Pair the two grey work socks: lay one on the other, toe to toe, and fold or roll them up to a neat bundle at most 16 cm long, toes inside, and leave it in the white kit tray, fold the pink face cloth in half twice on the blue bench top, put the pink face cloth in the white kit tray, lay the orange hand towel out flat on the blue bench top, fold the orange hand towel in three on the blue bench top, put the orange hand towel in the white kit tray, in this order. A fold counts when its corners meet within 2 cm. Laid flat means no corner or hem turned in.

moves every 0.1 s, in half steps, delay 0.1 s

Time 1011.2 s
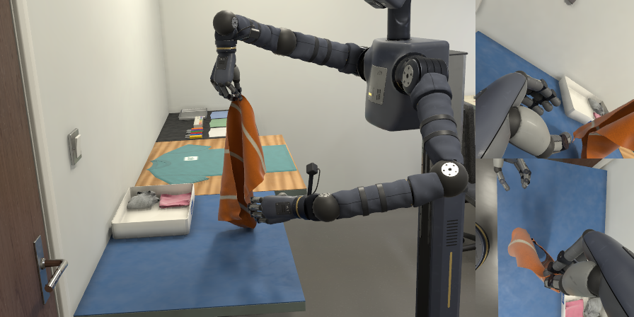C515 R497569687531582548455557432000t514541626i522551626m503550627r488547622l473549609e536534743 L511635635473520594596500528040t515481624i521426625m504425626r488425622l473423609e625614594

hold
hold
hold
hold
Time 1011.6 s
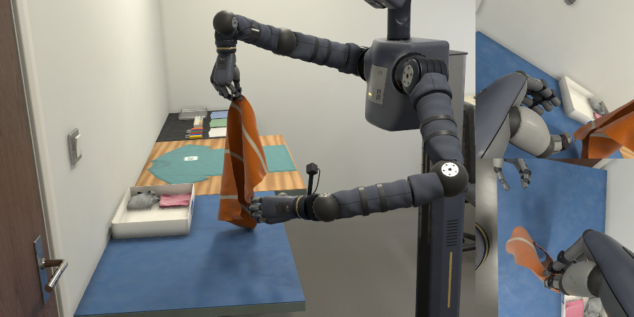C515 R497569687531582548455557432000t514541626i522551626m503550627r488547622l473549609e536534743 L511635635473520594596500528040t515481624i521426625m504425626r488425622l473423609e625614594

hold
hold
hold
hold
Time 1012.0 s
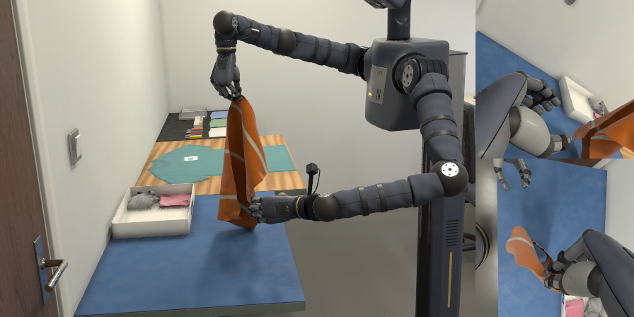C515 R497569687531582548455557432000t514541626i522551626m503550627r488547622l473549609e536534743 L511635635473520594596500528040t515481624i521426625m504425626r488425622l473423609e625614594

hold
hold
hold
hold
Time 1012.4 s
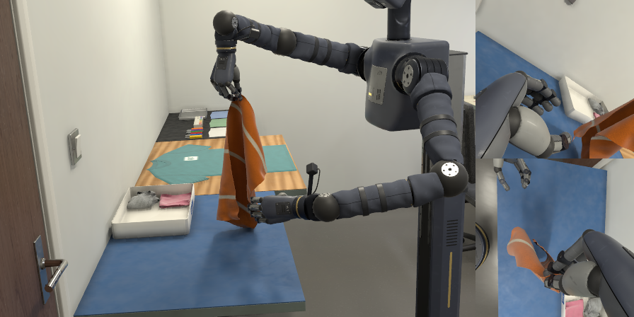C515 R497569687531582548454557432000t514541626i522551626m503550627r488547622l473549609e536534743 L511635635473520594596500528040t515481624i521426625m504425626r488425622l473423609e625614594

hold
hold
hold
hold
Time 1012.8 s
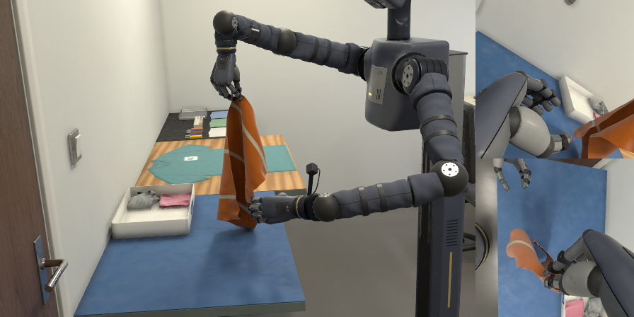C515 R497569687531582548455557432000t514541626i522551626m503550627r488547622l473549609e536534743 L511635635473520594596500528040t515481624i521426625m504425626r488425622l473423609e625614594

hold
hold
hold
hold
